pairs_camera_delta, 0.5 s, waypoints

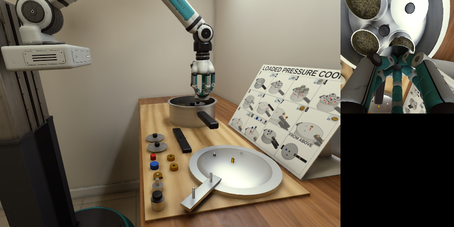R 147 -90 880, 4 96 29, 82 13 -56, 12, tips 0 -14 146, 14 -4 146, 8 11 146, -8 11 146, -13 -4 146. Base. Camera 328, -4 -95 -30

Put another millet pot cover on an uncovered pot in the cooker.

position x=+9 y=-1 z=+4 rotation rx=+0.1 ry=+0.0 rz=-0.3 grip=-12 thumb thumb_x=+0 thumb_y=+12 thumb_z=-7 index index_x=-17 index_y=+5 index_z=-10 middle middle_x=-10 middle_y=-14 middle_z=-10 ring ring_x=+11 ring_y=-15 ring_z=-11 little little_x=+17 little_y=+5 little_z=-10 | base forward=+0 left=+0 turn_left=+0.0
